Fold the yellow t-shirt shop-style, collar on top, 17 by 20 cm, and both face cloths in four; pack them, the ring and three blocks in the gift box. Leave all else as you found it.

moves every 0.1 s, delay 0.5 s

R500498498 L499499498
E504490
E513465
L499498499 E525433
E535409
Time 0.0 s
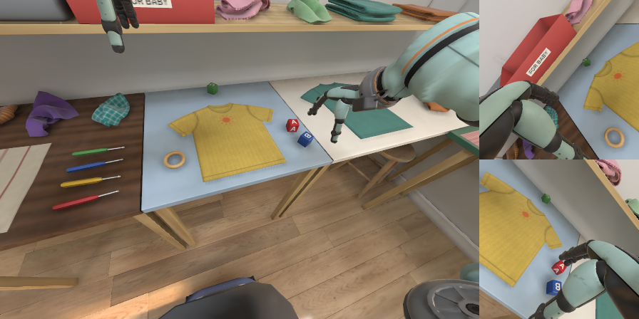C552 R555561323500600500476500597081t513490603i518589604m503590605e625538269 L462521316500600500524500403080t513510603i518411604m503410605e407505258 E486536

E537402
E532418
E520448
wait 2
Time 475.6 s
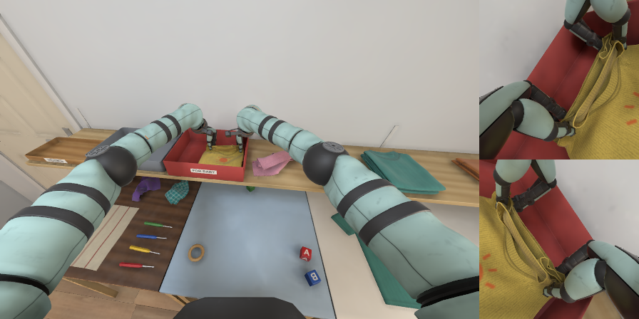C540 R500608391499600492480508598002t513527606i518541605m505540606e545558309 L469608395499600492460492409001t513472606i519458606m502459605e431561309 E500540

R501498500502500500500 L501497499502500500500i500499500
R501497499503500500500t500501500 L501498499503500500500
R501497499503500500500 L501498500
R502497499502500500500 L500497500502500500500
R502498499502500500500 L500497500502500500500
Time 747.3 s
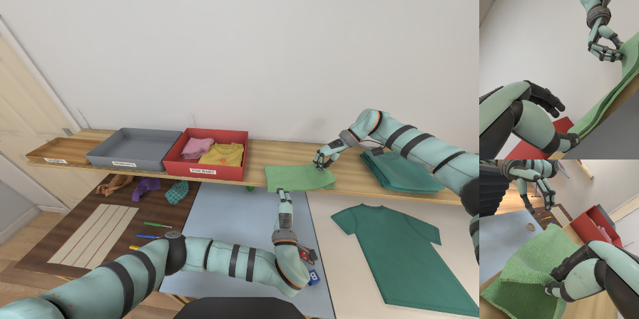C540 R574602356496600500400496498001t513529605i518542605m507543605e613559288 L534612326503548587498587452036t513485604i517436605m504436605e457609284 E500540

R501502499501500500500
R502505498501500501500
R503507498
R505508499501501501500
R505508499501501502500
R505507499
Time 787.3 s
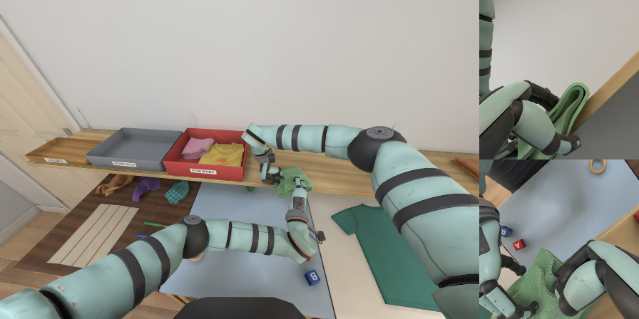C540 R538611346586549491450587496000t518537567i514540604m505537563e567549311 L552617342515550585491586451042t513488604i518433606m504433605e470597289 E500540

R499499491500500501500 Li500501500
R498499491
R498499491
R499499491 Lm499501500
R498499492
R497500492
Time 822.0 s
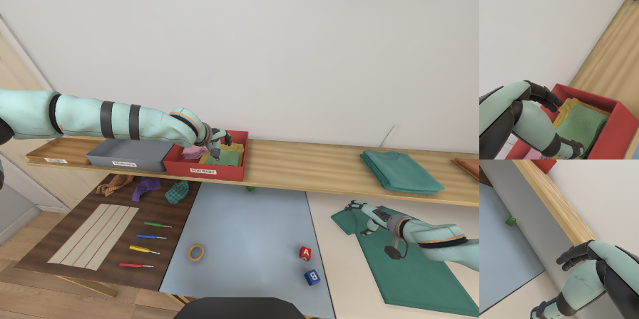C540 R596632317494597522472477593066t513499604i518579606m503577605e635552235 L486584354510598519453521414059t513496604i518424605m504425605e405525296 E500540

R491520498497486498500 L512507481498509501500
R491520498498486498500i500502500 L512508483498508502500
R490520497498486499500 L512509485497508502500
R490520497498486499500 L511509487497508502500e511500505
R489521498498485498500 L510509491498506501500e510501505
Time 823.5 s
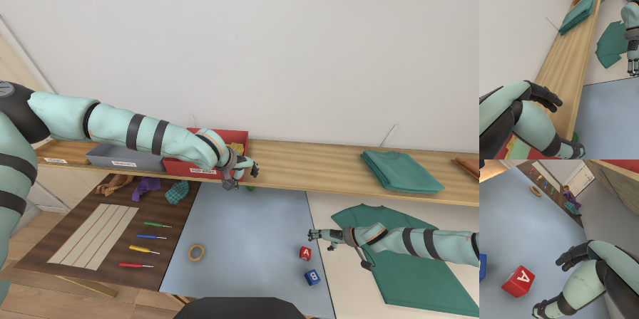C540 R579672315491599505411489544062t513502605i518576606m503577605e624573269 L505597332506600505423508436059t513497604i518424605m504425605e417528303 E500540

hold
R498501499
R496504499499501499500
R494507498
R493509498
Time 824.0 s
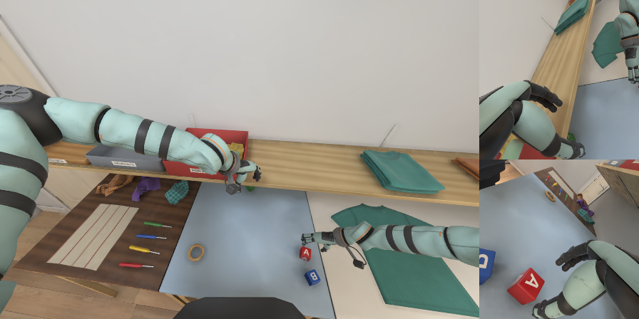C540 R576676315492600504407491536062t513502605i518576606m503577605e622575272 L506599332505600505423507437059t513497604i518424605m504425605e418529303 E500540

R493511497499501498500
R495513497
R496514498500500498500
R497514498
R497513499500500499500
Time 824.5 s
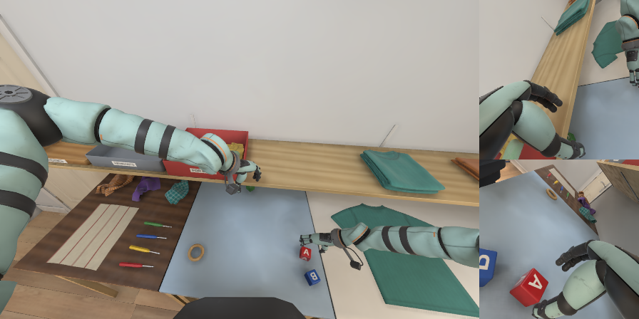C540 R574680314493600503407492536062t513502605i518576606m503577605e621578273 L506599332505600505423507437059t513497604i518424605m504425605e418529303 E500540

R498512499
R499509499500500499500
R499505499
R499502498500500499500
hold
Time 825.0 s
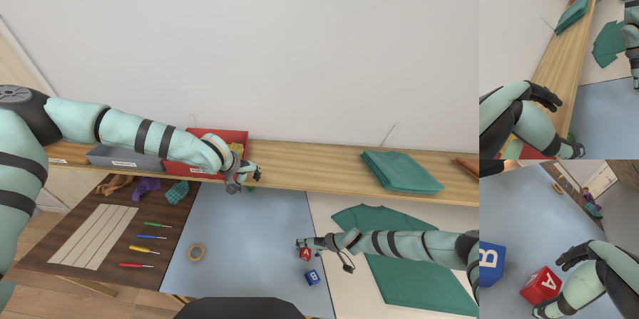C540 R572688314495600502407495537062t513502605i518576606m503577605e617584274 L506599332505600505423507437059t513497604i518424605m504425605e418529304 E500540

hold
Rt500501500i500499500m500497500
Rt500504500i500497500m500495500
hold
Rt500504500i500496500m500495500
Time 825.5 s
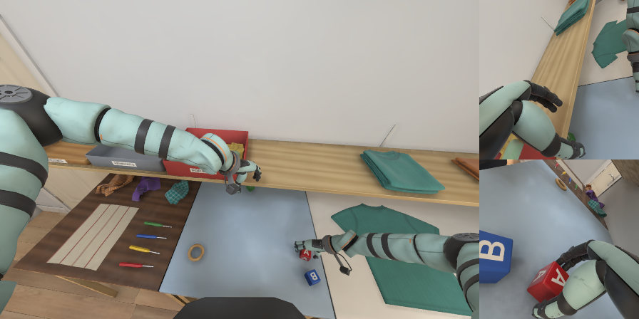C540 R572692314497600501407496537062t513502605i518576606m503577605e615587274 L507599332505600505423507437059t513497604i518424605m504425605e418529304 E500540

Rt500504500i500496500m500495500
Rm500495500
Rt500503500i500496500m500495500
Rt500504500i500496500m500495500
Ri500496500m500495500
Rt500504500i500495500m500495500
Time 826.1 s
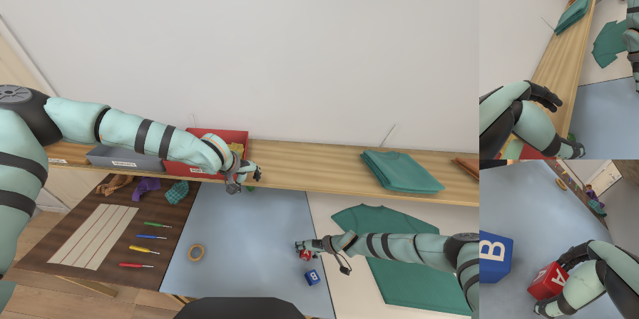C540 R572692314497600501407496537052t513506605i518572606m503570605e615587274 L507599332505600505423507437059t513497604i518424605m504425605e418529303 E500540

Rt500504500i500495500m500495500
Rt500504500i500495500m500495500
Rt500499500i500494500m500501500
Ri500494500m500501500
Rt500504499i500497499m500498499
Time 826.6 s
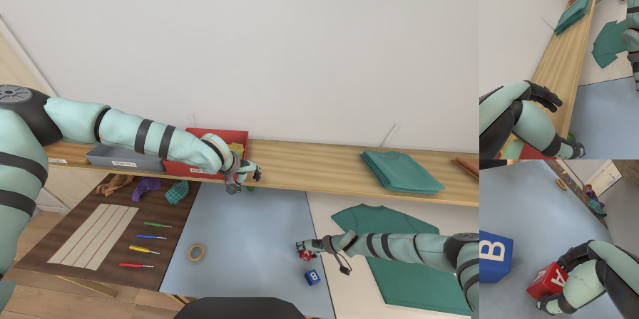C540 R572692314497600501407496537042t513511605i518567606m503564605e615587274 L507599332505600505423507437059t513497604i518424605m504425605e418529303 E500540

Rt500513498i500494498m500495499
Rt501521496i500491497m500493498
Rt501521496i499488497m500493498
Rt502521496
Rm501492498
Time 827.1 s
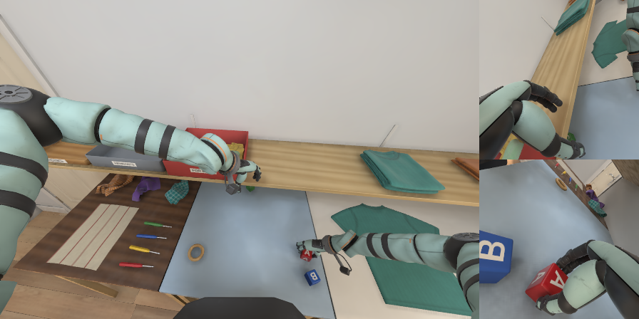C540 R572692314497600501407496537038t513510605i518560606m503562605e615587274 L507599332505600505423507437059t513497604i518424605m504425605e418529304 E500540

hold
Ri500487497
hold
R500498500
R500495500
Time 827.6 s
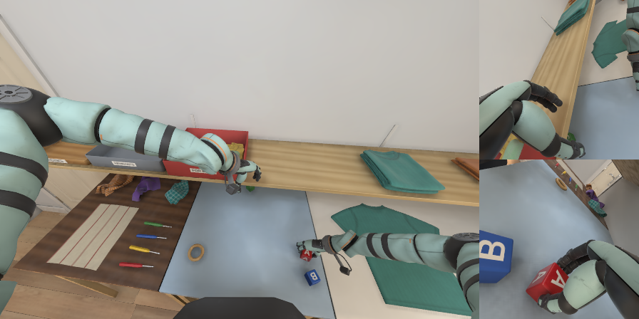C540 R572692314497600501407496537035t513513604i517560605m503561605e615587274 L507599332505600505423507437059t513497604i518424605m504425605e418529303 E500540

R499491500500500501500
R499488501501500503500
R499486502502500504500
R500485502502500505500
R500486502502499506500
R500487504503499507500
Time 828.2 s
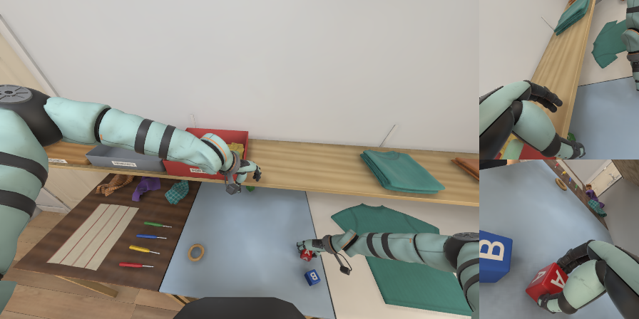C540 R572691314496600501407496537035t513513604i518560605m504560605e616586274 L507599332505600505423507437059t513497604i518424605m504425605e418529303 E500540

R500488505503499507500
R500490505503499507500
R500492505503499507500
R499494504502499506500
R499496503502500504500
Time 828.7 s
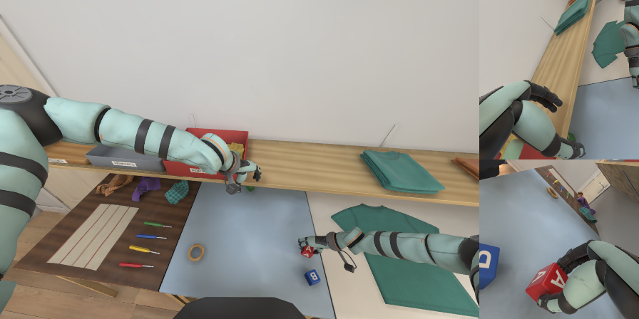C540 R572684316487599504408487536035t513513604i518560605m504560605e619584271 L507599332505600505423507437059t513497604i518424605m504425605e418529304 E500540

hold
hold
hold
R499498499
L498500499
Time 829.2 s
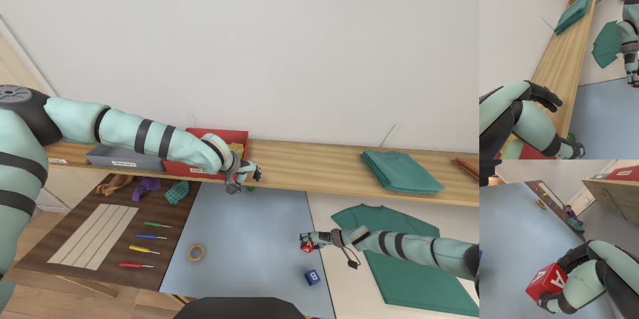C540 R572681319476597508409474534035t513513604i518560605m504560605e619586269 L506599332505600505423507437059t513497604i518424605m504425605e418529303 E500540

L499502499
Re502502499 L499503499e498510501
Re504503499 L499505499e497513501
R499498499e504502500 L498507498e498513501
Re504501501 L499507499e498513501
Re505502500 L499508499e499514502
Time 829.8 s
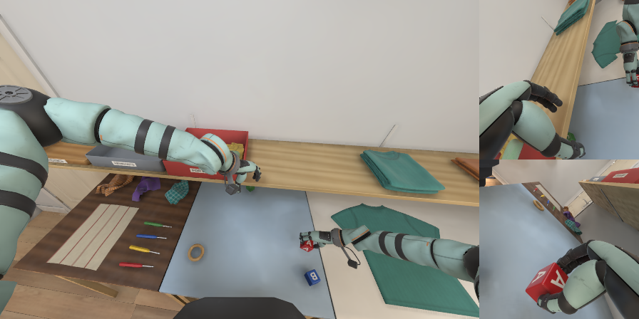C540 R572680319474596510410473534035t513513604i518560605m504560605e619587269 L506600332505600505423507437059t513497604i518424605m504425605e418530304 E500540

Re505503500 L499511499e499516502
Re506502501 L499511499e498517502
R499497499e506502501 L499512498e498518502
Re506503500 L498514498e498519502
Re506503500 L498515499e498520503
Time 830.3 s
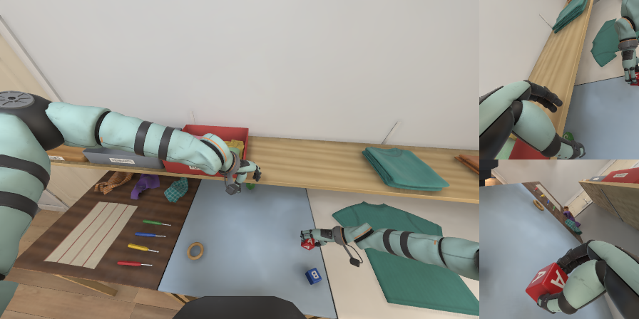C541 R572676318475596510410473534035t513513604i518560605m504560605e621583267 L506600331505600505423507437059t513497604i518424605m504425605e417531304 E500540

Re506504500 L499516499e499522504
R499497499500499501500e506504500 L499517499e499523504
Re506503500 L499518499e498524504
Re505503500 L499519499e498525505
R499498500500500500500e505503499 L499520499e499525505
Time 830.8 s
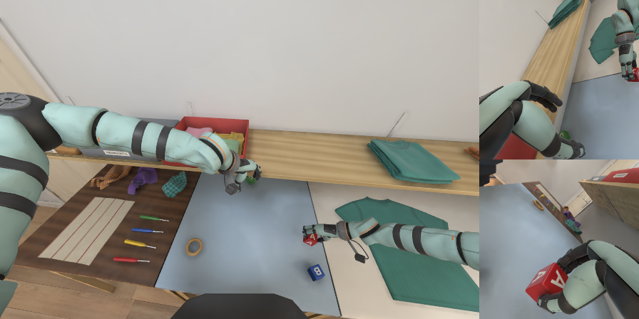C541 R572667316475596510410473534035t513513604i518560605m504560605e625575265 L506599329505600505423507437059t513497604i518424605m504425605e416532303 E500540

Re505504499 L499520498e499525505
Re505504499 L499521498e498526506
Re504504499 L499520499e499527506
Re503504499 L499521499e499526506
Re503503499 L499518499e499523506
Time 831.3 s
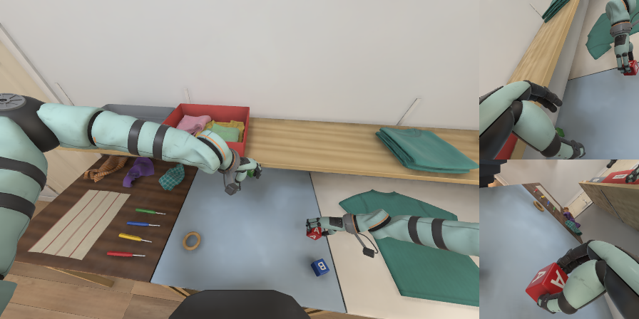C543 R572654313474596510410473533035t513513604i518560605m504560605e629565261 L506598325505600504423507437059t513497604i518424605m504425605e415535302 E500540

Re503504498 L499519499e498524507
Re503505497 L499521499e499527507
Re502504497 L499518499e498523507
Re502505497 L499517499e499523507
Re501506496 L499520499e499527508
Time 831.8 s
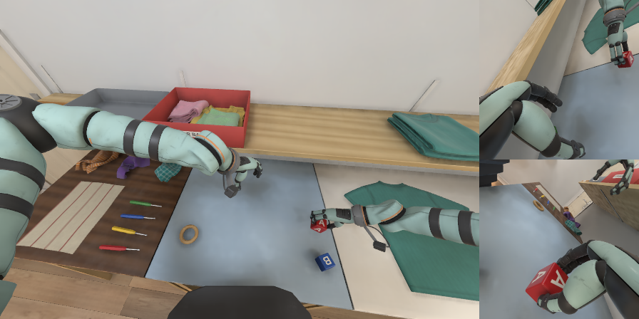C545 R572642308474596510410473533035t513513604i518560605m504560605e631554255 L506598320505600505423507437059t513497604i518424605m504425605e414536300 E500540

Re501506496 L499521499e499528508
R499498499e500506496 L499518499e499524508
Re500507495 L499518498e499524508
Re499508495 L499519499e499526509
Re499508495 L499518499e499526509
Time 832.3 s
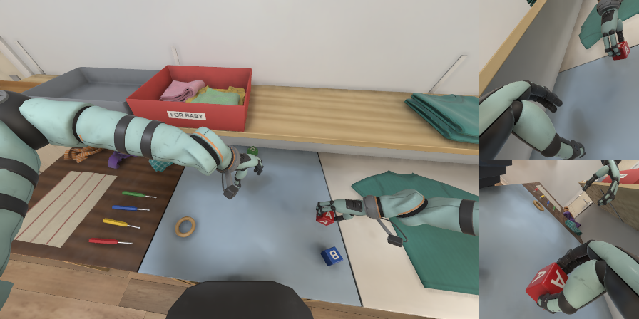C548 R572628301474596509410473533035t513513604i518560605m504560605e632543246 L506596314505600505423507437059t513497604i518424605m504425605e413537297 E500540

Re498509494 L499517499e500525509
Ri500488498e497509494 L500516499e500524509
Re497510494 L499516498e500523509
R499499499e496509494 L499514499e500521509
Re496508496 L499513498e500520508
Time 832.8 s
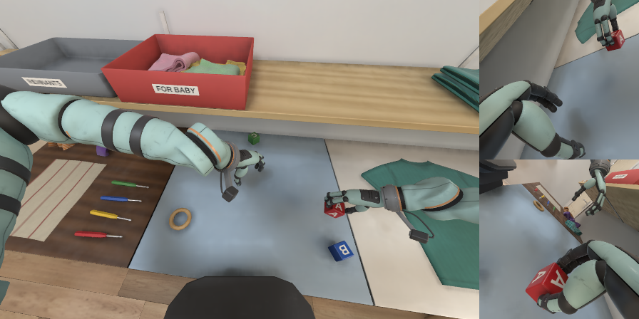C552 R572614294474596509410473533035t513513604i518560605m504560605e632532235 L506593306505600505423507437059t513497604i518424605m504425605e413536294 E500540

Re497508497 L499512499e500519507
Re497507498 L500510499e500516506
R500500499e497507499 L499509498e500515506
Re498507499 L499508499e500514505
Re498506500 L499507499e500512504
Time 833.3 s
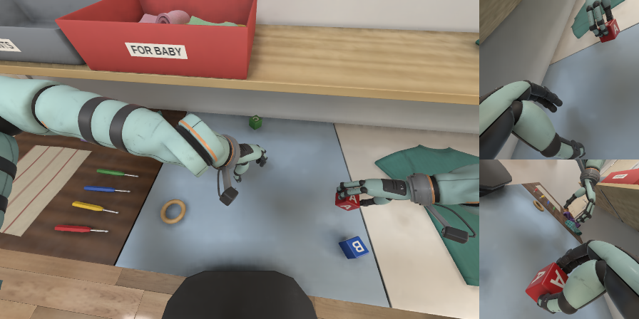C555 R572601286474596509410473533035t513513604i518560606m504560605e631521224 L506588299505600505423507437059t513497604i518424605m504425605e413532290 E500540

R499500499 L499505499e501509503
L499504499e500509503
Le500508502
hold
hold
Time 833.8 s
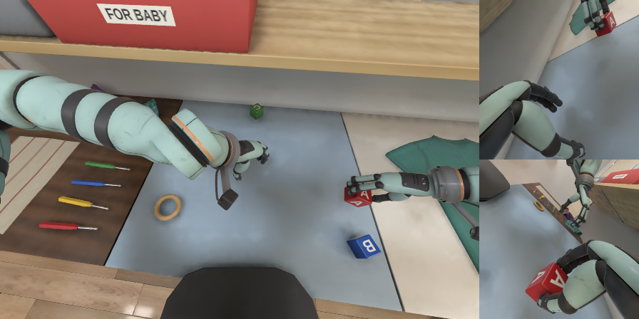C558 R572592281474596510410472533035t513513604i518560606m504560605e628516215 L506585294505600505423507437059t513497604i518424605m504425605e413532289 E500540

L499500498
hold
Rt503520496i499488497m499492497
hold
L500502502501500499500
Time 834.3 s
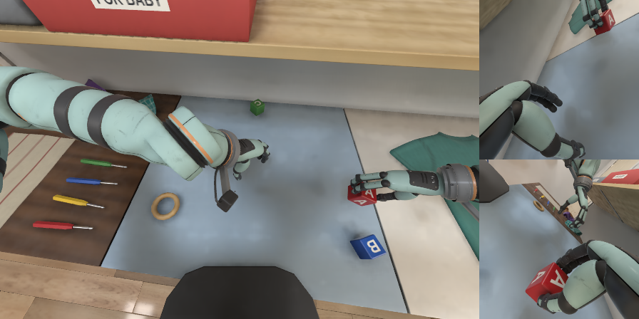C558 R572590280474596510410472533035t513513604i518560606m504560605e627514213 L506583292505600505423507437059t513497604i518424605m504425605e413532289 E500540

L501505506503500499500
L503508512505500499500
L504511517507500498500
Rt500521496m501493498 L506512521508501497500
L507512523508501497500
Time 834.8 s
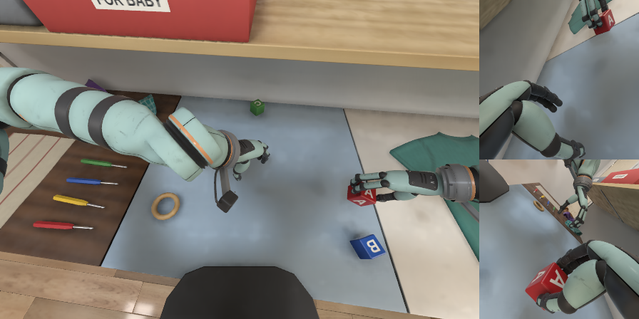C558 R572590280474596509410472533035t515513604i518560606m503560605e628514214 L507584293506600505423508437059t513497604i518424605m504425605e413533289 E500540

L507510524508500499500
L508508525506500500500
L509506526505500501500
L509505526504500502500
L509504527504500502500
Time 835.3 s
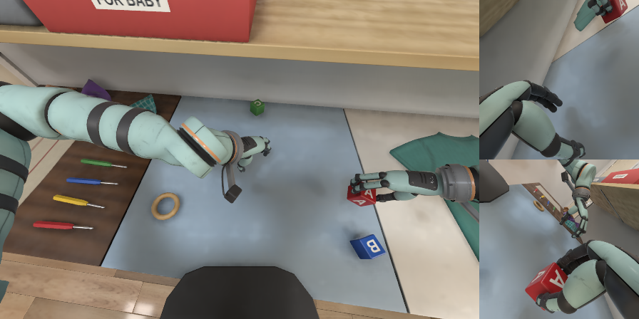C558 R572590280474596509410472533035t515513605i518560606m503560605e628514214 L510590303509598517422518439059t513497604i518424605m504424605e414542290 E500540

L510503526504500502500
Rt499520496 L510502525503500502500
L510501524503500502500e517498504
L509499520503500501500
L506498514502500501500
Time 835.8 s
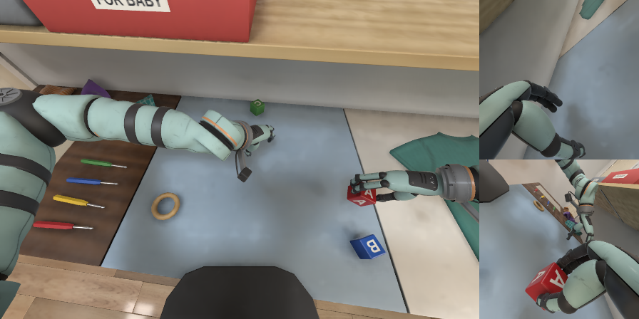C558 R572590280474596509410472533035t514513605i518560606m503560605e627514213 L514594317506597525422520441059t513497604i518424605m504424605e418545292 E500540

L502498507
L500498502
hold
hold
L502499503
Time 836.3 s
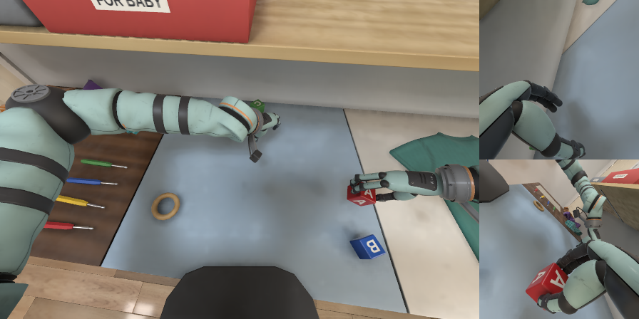C558 R572590280474596509410472533035t513513604i518560606m503560605e627514214 L520596331502595530421520442059t513497604i518424605m504424605e427545294 E500540

L504500507500499500500
L505500512499499501500
L506500517499500502500
L506501520499499502500
L505501522499499502500
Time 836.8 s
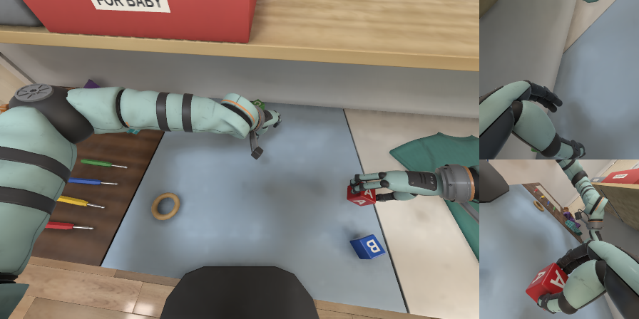C558 R572590280474596509410472533035t513513604i518560606m503560605e628514214 L520596333502595530421520442059t513497604i518424605m504424605e428546294 E500540

L503500522499499502500
L502501522499499502500
R499498499 L501502522498499502500
L499501523498499503500
L497501522498498503500
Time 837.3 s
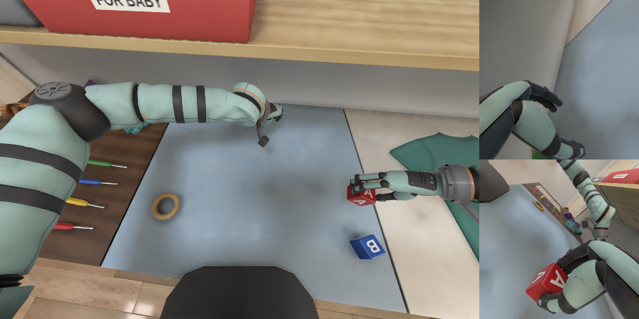C558 R572590280474596509410472533035t513513604i518560606m503560605e627514214 L524597342499596527421516441059t513497604i518424605m504424605e436545295 E500540

L495501519498498503500
L495500514499499502500
L496499509499499502500
L497499504
hold
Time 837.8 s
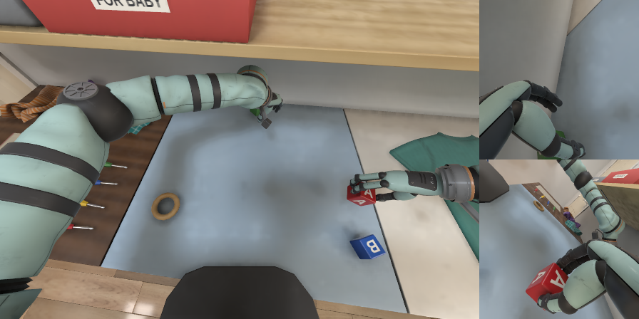C558 R572590280474596509410472533035t513513604i518560606m503560605e627514213 L524599355493597523422509438059t513497604i518424605m504424605e445546295 E500540

hold
L498498500
L497499503
L495500505
L493501507
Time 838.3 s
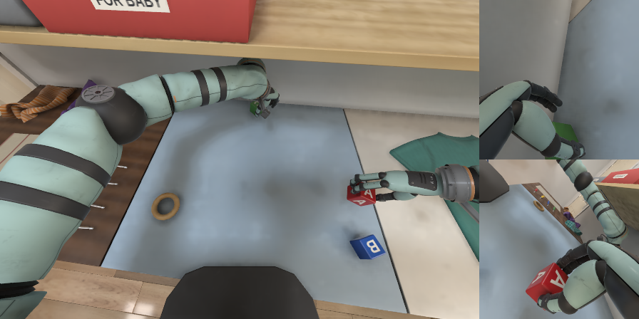C558 R572590280474596509410472533035t513513604i518560606m503560605e627514213 L522599360490597520422505437059t513497604i518424605m504424605e448547295 E500540

L492501508
L491502508500500501500
L492502508
L493501507
L494500505
L495499503
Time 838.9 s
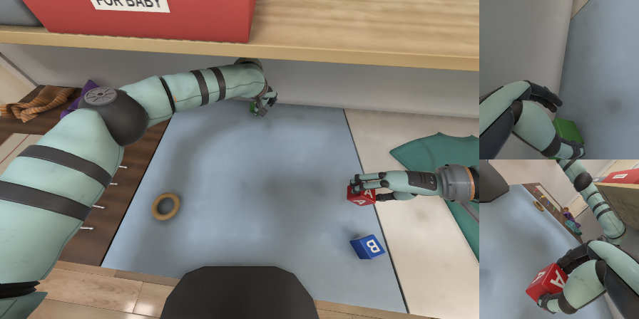C558 R572590280474596509410472533035t513513604i518560606m503560605e627514213 L520600363490597520422505437059t513497604i518424605m504424605e449548295 E500540

L497498501
L499498499
hold
hold
hold
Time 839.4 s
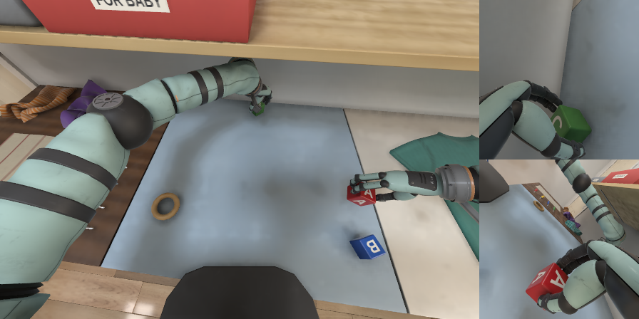C558 R572590280474596509410472533035t513513604i518560606m503560605e627514213 L517602368489597520422504437059t513497604i518424605m504424605e450550295 E500540

hold
hold
L498497498
hold
L499498498
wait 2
Lt500494500i500505500m500505500
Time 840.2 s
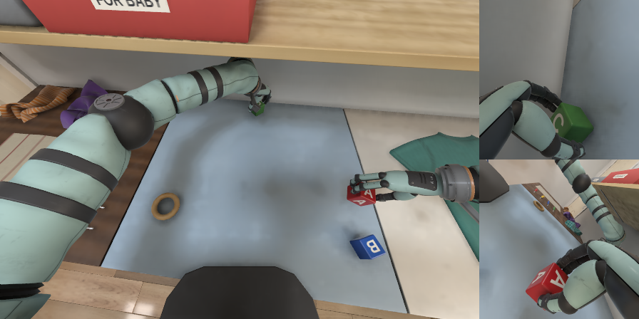C558 R572590280474596509410472533035t513513604i518560606m503560605e627514213 L517601368489597520422504437059t513497604i518424605m504424605e450550295 E500540

hold
Lt500494500i500505500m500505500
Lt500495500i500505500m500505500
Lt500495500i500505500m500505500
Li500505500m500505500
Lt500496500i500505500m500505500
Lt500496500i500505500m500505500
Lt500496500i500505500m500505500
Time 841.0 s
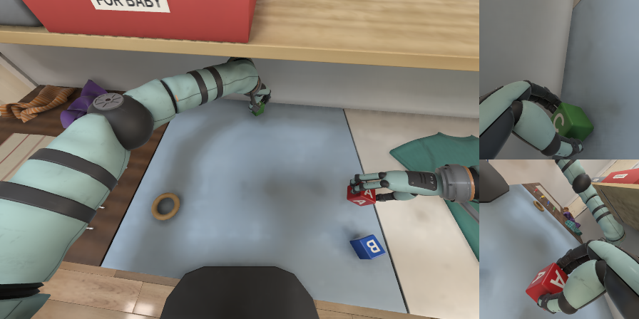C558 R572590280474596509410472533035t513513604i518560606m503560605e627514213 L517601368489597520422504437049t513491604i517429605m504429605e450550295 E500540

Lt500501500i500502500m500500499
Lt500493499i500503499m500502499
Lt501485498i500507499m500504499
Lt501479496i500511498m500506499
Lt501481496m500507499
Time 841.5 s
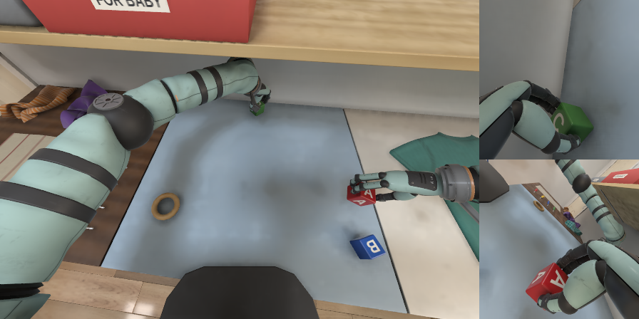C558 R572590280474596509410472533035t513513604i518560606m503560605e627514213 L517601368489597520422504437037t513487605i517437605m504437606e450550295 E500540

Lt501481495i500513497m500509498
hold
Lt501481496
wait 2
L499493494501501499500
L498489489502502497500e484492502
L496489482503502496500
L496490476502502496500
L496492470501501497500
